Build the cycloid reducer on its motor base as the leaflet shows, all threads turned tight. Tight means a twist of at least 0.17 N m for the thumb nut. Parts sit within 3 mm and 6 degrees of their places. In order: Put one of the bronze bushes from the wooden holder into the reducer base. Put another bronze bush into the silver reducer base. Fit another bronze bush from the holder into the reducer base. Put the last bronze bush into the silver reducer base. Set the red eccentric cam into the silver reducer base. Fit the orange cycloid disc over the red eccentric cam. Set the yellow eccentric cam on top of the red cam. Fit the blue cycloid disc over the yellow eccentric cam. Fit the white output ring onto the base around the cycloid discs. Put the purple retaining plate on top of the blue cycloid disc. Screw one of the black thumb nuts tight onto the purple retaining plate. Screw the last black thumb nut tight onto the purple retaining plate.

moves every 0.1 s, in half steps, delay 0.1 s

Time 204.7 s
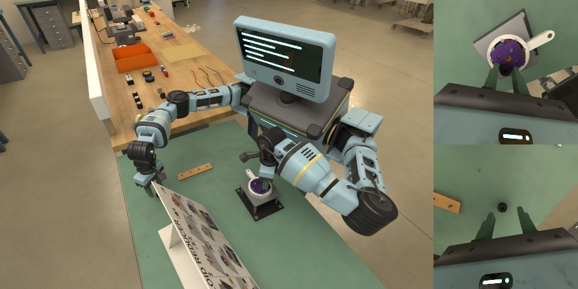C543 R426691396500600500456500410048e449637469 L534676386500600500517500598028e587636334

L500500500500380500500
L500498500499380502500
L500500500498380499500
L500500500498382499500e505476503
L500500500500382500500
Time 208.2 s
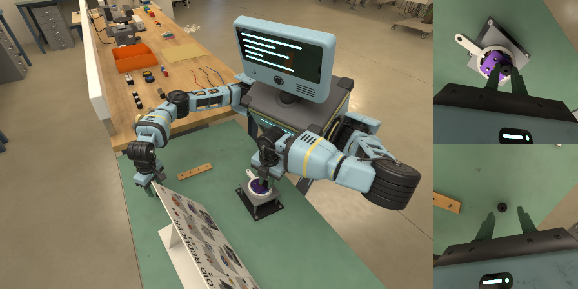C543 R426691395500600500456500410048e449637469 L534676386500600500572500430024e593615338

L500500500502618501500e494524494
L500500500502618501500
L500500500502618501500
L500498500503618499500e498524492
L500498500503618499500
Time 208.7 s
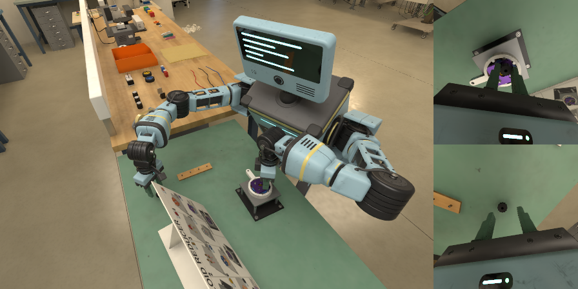C543 R426691396500600500456500410048e449637469 L534676386500600500470500405024e591622336

L500498500502618501500e496522495
L500498500502618501500
L500498500502620501500e495522497
L498498499500620500500
L498498499500618500500e494516499
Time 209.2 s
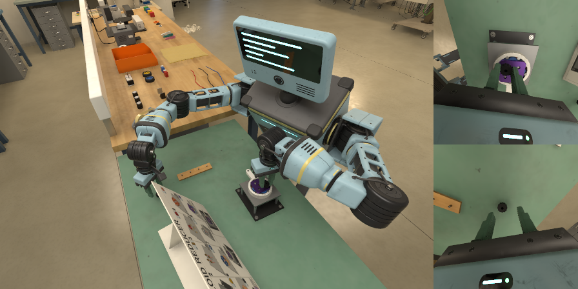C543 R426691396500600500456500410048e449637469 L534676386500600500401500484024e590628334

L498498499501618498500
L498498499501620498500
L497498501502618501500e495522497
L497498501502618501500
L497498501502620501500e493518500
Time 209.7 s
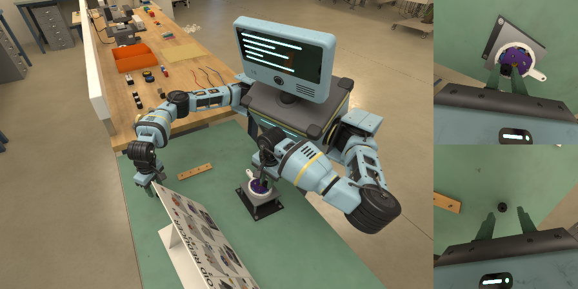C543 R426691395500600500456500410048e449637469 L534676386501600500441500581024e588634334

L497498501502620501500
L497498501502620501500e496516500
L496498502502618501500
L496498502502592501500
L496498502503544499500
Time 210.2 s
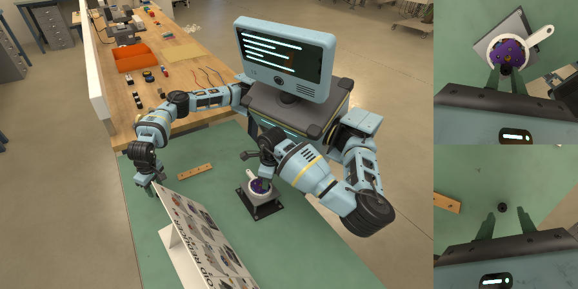C543 R426691395500600500456500410048e449637469 L534676386500600499547501588024e586640334

L496498502503512499500
hold
hold
L500500500500500500500
hold
hold
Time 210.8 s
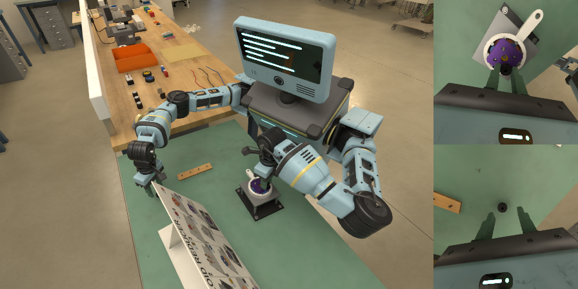C543 R426691396500600500456500410048e449637469 L534676386501600499564500577024e586641334

hold
L499500502500500500510
L500500500500500500505
hold
L500500500
L499500502502482501500
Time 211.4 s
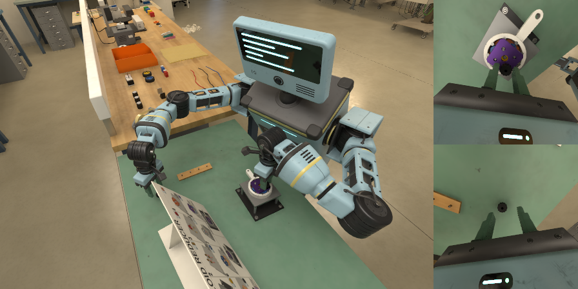C543 R426691396500600500456500410048e449637469 L534676386501600499564500577029e586641334

L498500503502440501500
L499498502500406500500e510470499
L498498499500392500500e514452499
L498500499500392500500
L500502500498390499500e505474503
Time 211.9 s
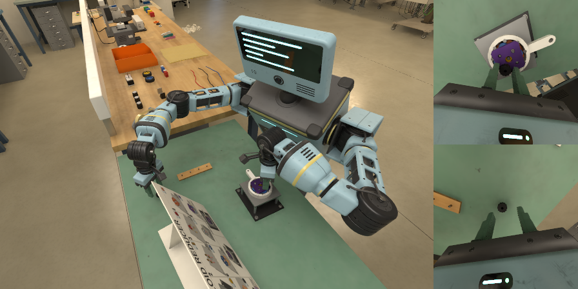C543 R426691396500600500456500410048e449637469 L534676386500600500509500600029e588635334

L501500498498392499500
L500498500499392502500
L500498500499392502500e507474504
L500500500498390499500
L500500500498392499500
